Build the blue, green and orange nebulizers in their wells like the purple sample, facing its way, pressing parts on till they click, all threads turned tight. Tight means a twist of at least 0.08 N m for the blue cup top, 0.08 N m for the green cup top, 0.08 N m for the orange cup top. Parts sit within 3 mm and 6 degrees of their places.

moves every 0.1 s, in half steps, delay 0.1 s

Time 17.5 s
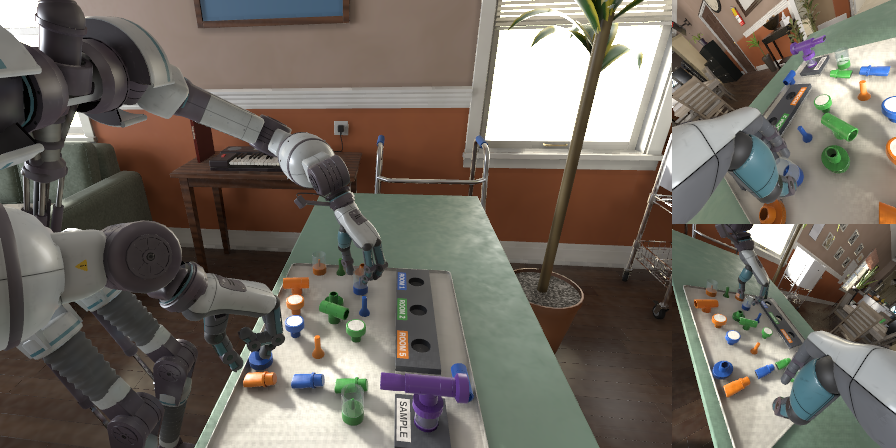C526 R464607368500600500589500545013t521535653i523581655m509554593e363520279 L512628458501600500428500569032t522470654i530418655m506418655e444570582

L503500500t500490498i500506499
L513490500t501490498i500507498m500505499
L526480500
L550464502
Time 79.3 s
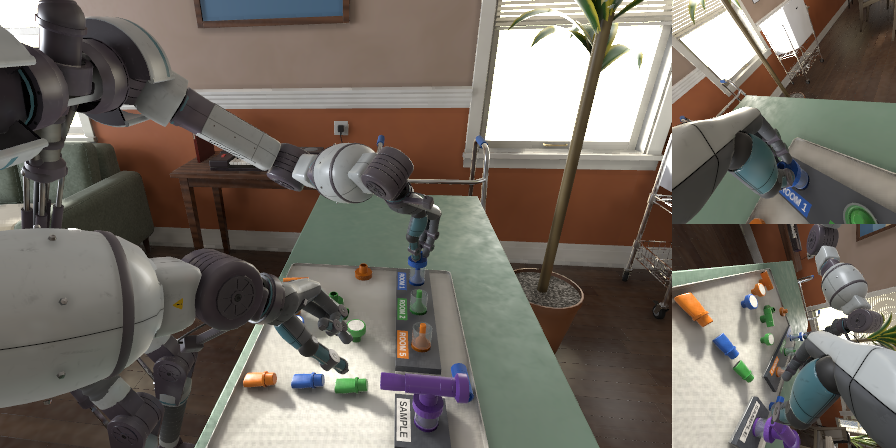C526 R499607371563577489516501599024t521527653i522589655m509554593e384523282 L549615460501600499430500428010t522459652i530430654m505427654e466583534

L502514501
L500516500
L500516500
L499514502500502500500
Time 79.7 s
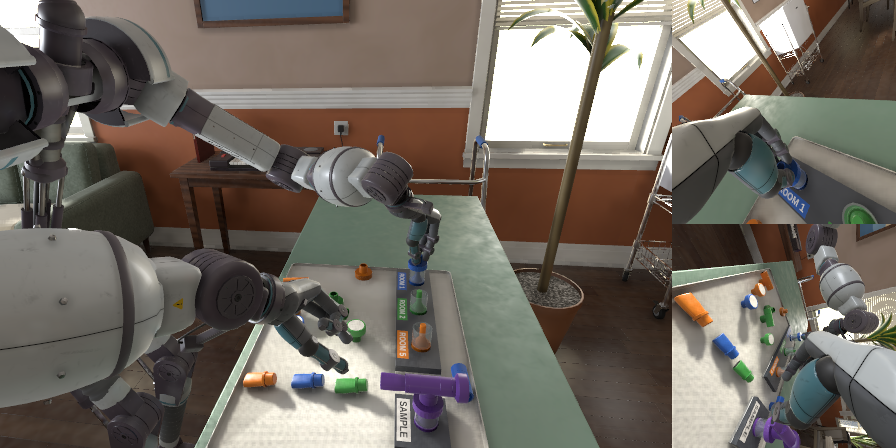C526 R499607371563577489516501599024t521527653i522589655m509554593e384523282 L549617460501600499430500428010t522460652i530431654m505428654e465584534

L499516502500512500500t500480494i499510497
L499516502502524501500t500477493i499512496m501509497
L499516502502540501500t500474491i499513495m501509496e491488549
L499514502499554502500e487484564
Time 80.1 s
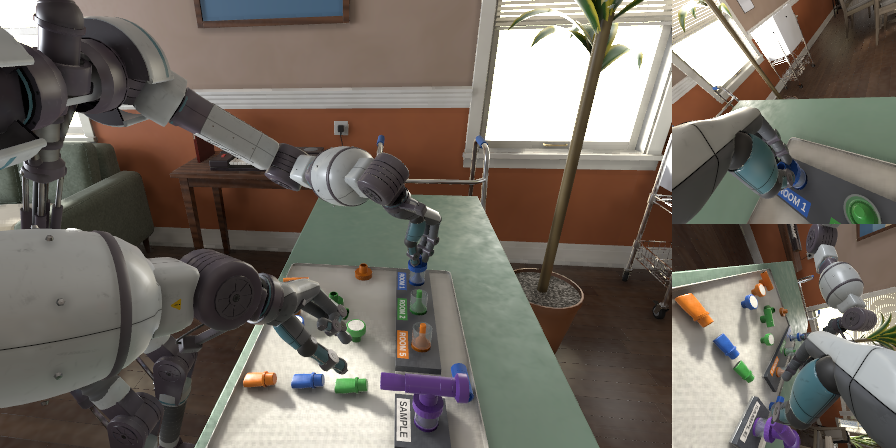C526 R499607371563577490516500599024t521527653i522589655m509554593e384523282 L549618459501600500422501437010t523461653i530432654m505429653e464584536

L499514502499568502500t500473490e480480579
L496510502499578502500t500475491m502510496e478474585
L496510502499582502500e476468586
L497510503497582500500e478466580
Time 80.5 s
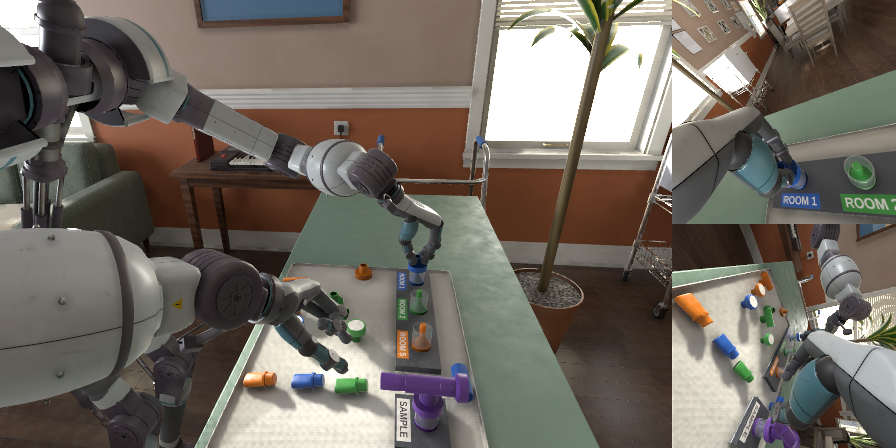C526 R499607371563577490516500599024t521527653i522589655m509554593e384523282 L549618459501600501402501482009t522459653i530431654m505428654e462579551

L497510503496582502500
L496510505497584503500
L499510504499584502500
L499510504497582500500
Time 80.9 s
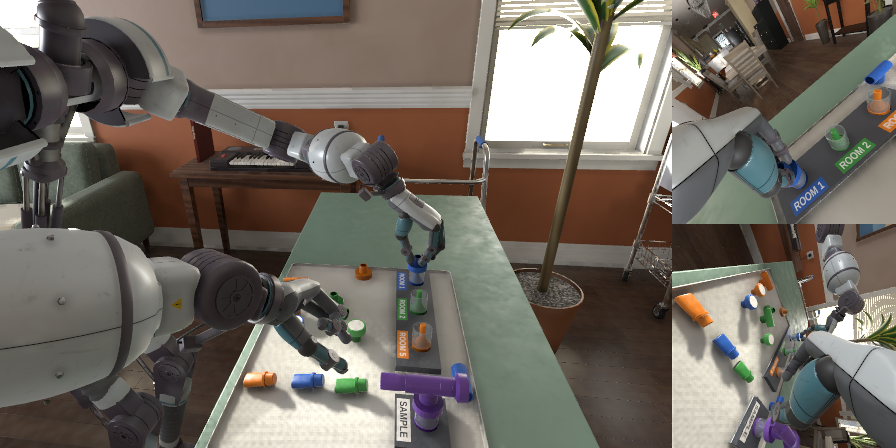C526 R499607371563577490516500599024t521527653i522589655m509554593e384523282 L548618460501600501408500540009t522459653i530431654m506428654e459571564

L499510504496580502500e509454528
L501510506497578503500e519450515
L502510504497576503500e530440504
L502510504499574502500e534448489
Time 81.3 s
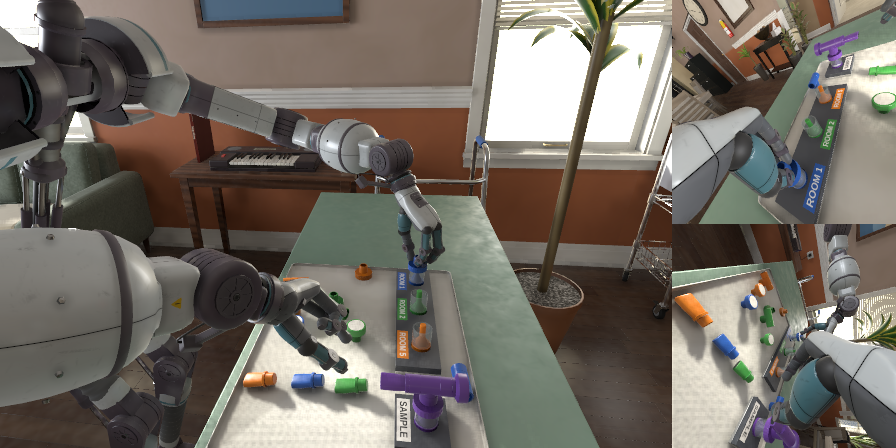C526 R499607371563577489516501599024t521527653i522589655m509554593e384523282 L547619460502600500444501583009t522459653i530431654m506428654e461562570

L503510505499576502500e533474472
L503510505500578503500
L503510505500580503500
L503512503500582503500
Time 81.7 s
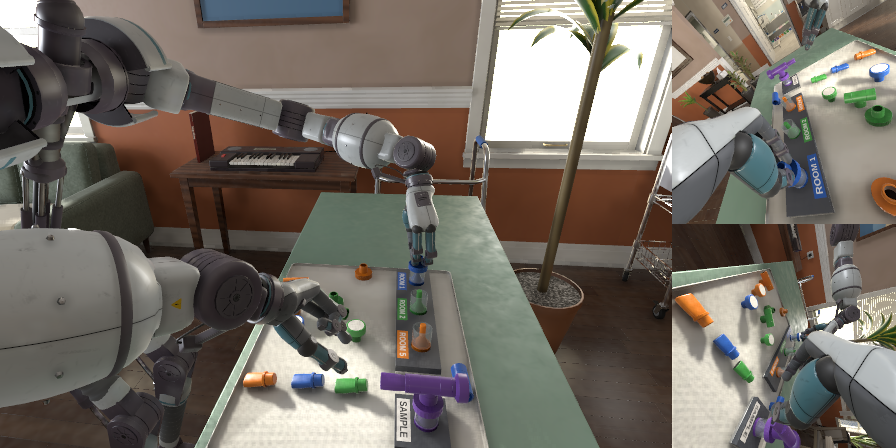C526 R499607371563577489516501599024t521527653i522589655m509554593e384523282 L548619461502600500495500600009t522459653i530431654m506428654e467555566

L503512503500582503500
L503512503503582503500e548488413
L504512501503584503500e549480408
L504512501503584503500e545480403
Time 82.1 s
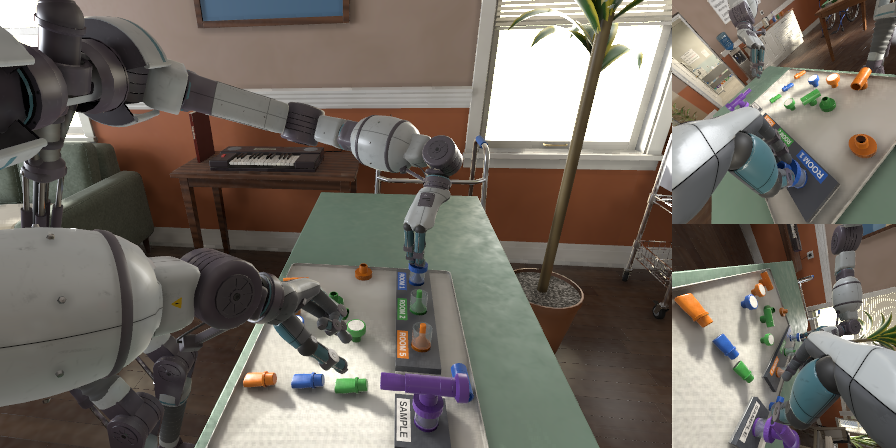C526 R499607371563577489516501599024t521527653i522589655m509554593e384523282 L548619461502600499551500586009t522459653i530431654m506428654e475555551

L504512501503584503500e541482402
L506510499503584500500t502475491i500515494m500509496e537478404
L504510498503570500500e527482419
L503510500504548501500e517486444
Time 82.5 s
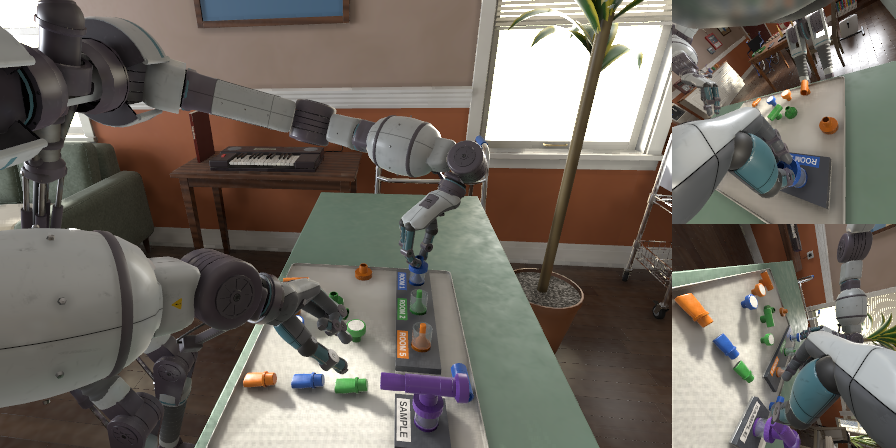C526 R499607371563577489516501599024t521527653i522589655m509554593e384523282 L548619462501600498590500543009t523459652i531431654m505428654e484551533

L503510500504526501500
hold
hold
hold
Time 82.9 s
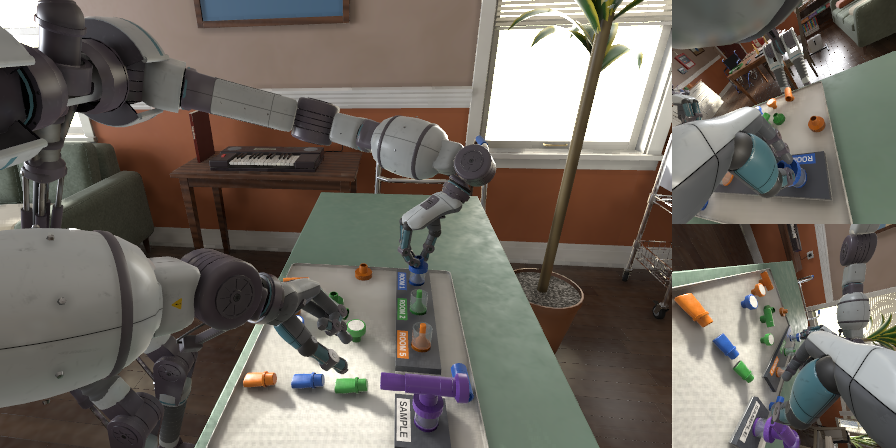C526 R499607371563577489516501599024t521527653i522589655m509554593e384523282 L549619462501600500596499528008t523458652i531431654m505428654e486548526

hold
L500506500t500487496i499508497m501505498
L500504500t500499500i500501500m500501500
L502502501t500501500i500499500m500499500
L503498500500498500500
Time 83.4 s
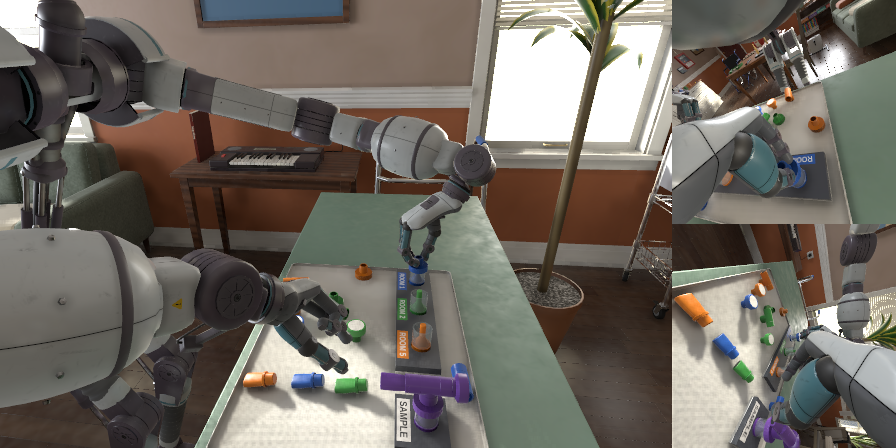C526 R499607371563577489516500599024t521527653i522589655m509554593e384523282 L549619462501600500596499528011t524460653i531430654m505427654e486548526

L501498498500488500500t500500499i500499500m500499500
L500498500500476500500t500500499m500499500
L499500502500462500500t500504500i500495500m500495500
L497500500498448499500t499509501i500487500m501490500
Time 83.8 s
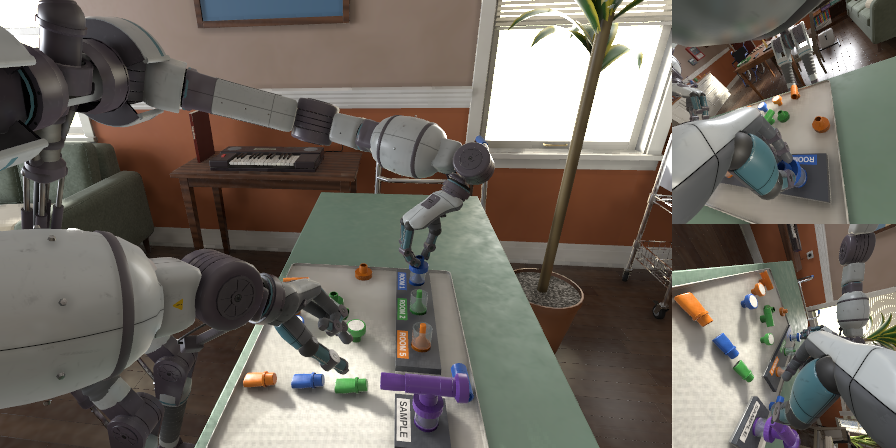C526 R499607371563577490516500599024t521527653i522589655m509554593e384523282 L549618462501600501592499539014t524461652i531429654m505425654e485549528

L497500500498434499500t498507501i499488500e474518574
L497500500498424499500t498503500i499493500m501496500
L497500500497418500500t499499500i499499500
L497500500497416500500e454516591
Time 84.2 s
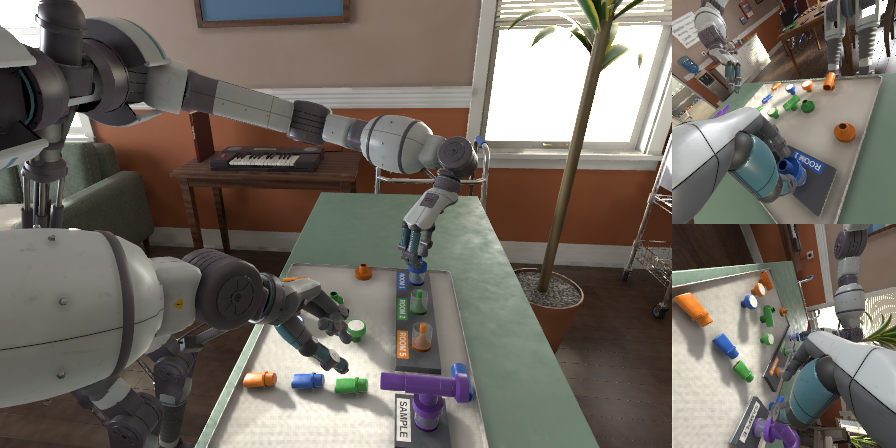C526 R499607371563577490516500599024t521527653i522589655m509554593e384523282 L548618461501600501563498578031t522468653i531417654m506417654e481552541

L497500500497416500500
L497500497497418497500
L497502497497418497500e455502577
L497498497497418497500
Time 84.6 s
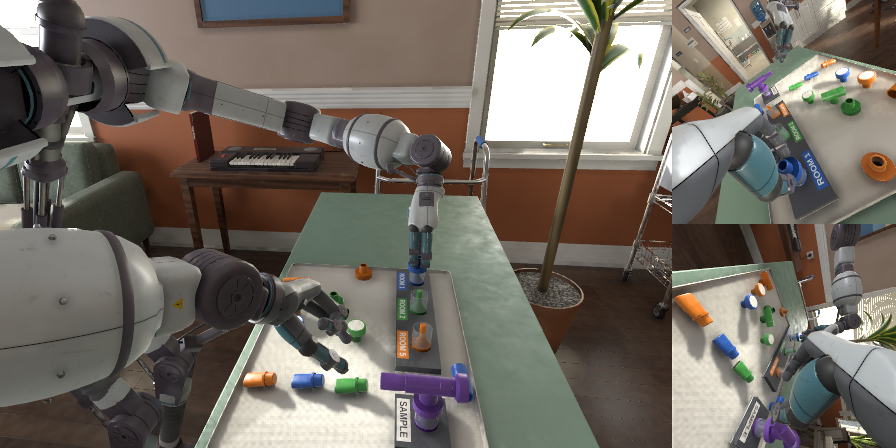C526 R499607371563577490516500599024t521527653i522589655m509554593e384523282 L548619461500600501508499600029t522467653i530418654m506417654e472555558

L500498497497422497500
L498502496497426497500
L498500496498430499500e476510529
L497500497498432499500
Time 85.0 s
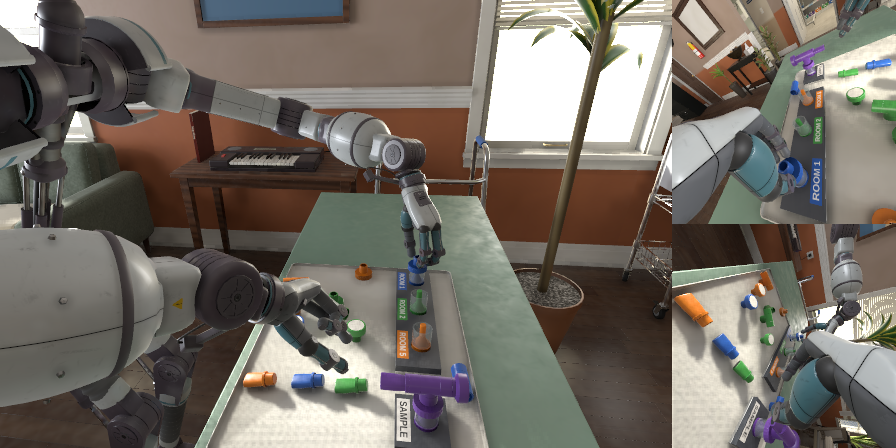C526 R499607371563577490516500599024t521527653i522589655m509554593e384523282 L548618461500600500454500589029t522467653i530418654m506417654e465554570

L498502496498430499500
L503498497500428497500
L500500497501426498500
L501500496501422498500
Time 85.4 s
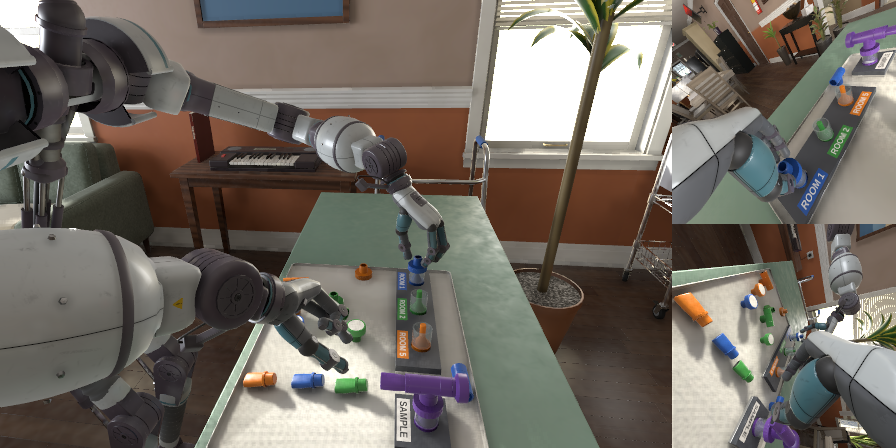C526 R499607371563577489516501599024t521527653i522589655m509554593e384523282 L548618460500600499417500556029t522467653i530418654m506417654e462558571

L501502496501418498500
L503502497503418497500e514536447
L503500497503418497500
L504500498503418500500
